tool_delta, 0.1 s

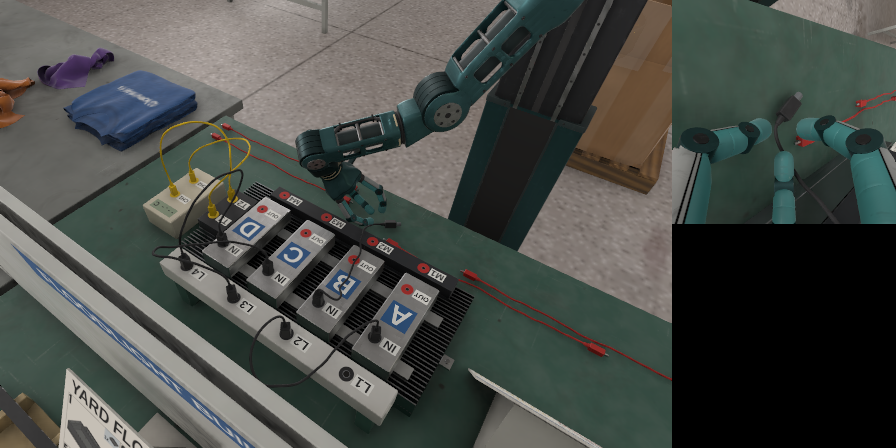R 108 723 698, 68 71 -18, 26 -47 -85, 27, tips 0 -22 152, 19 11 152, -19 11 152. Base. Camera 769, 2 74 67, 100 -3 0

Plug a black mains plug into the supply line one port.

R497498504498504498501i500500500m500500500 B500500500
